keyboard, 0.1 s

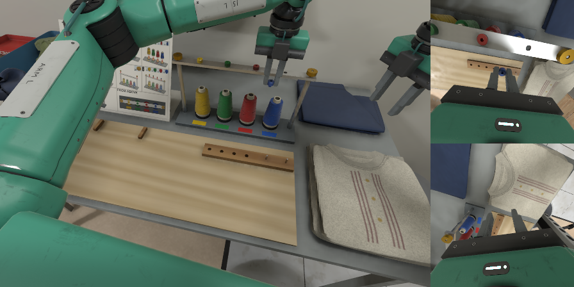R 380 282 357, 0 100 0, 29 0 -96, 42. L 153 305 477, 0 100 -1, 98 0 -21, 16. Base. Head 15 50. Camera 537, 1 77 64, 100 -1 0

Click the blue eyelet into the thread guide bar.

L> d12 r11 w11 x16
